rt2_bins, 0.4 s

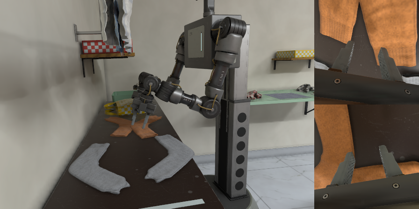R 485 -92 853, 34 -5 -94, -76 -61 -24, 45. L 523 185 853, 34 -4 -94, -87 36 -33, 45. Base. Camera 693 1207 1162, -25 -95 -20, -96 26 -4

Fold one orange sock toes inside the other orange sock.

0 165 121 125 132 148 124 150 154 120 125 130 149 125 151 128 128 128
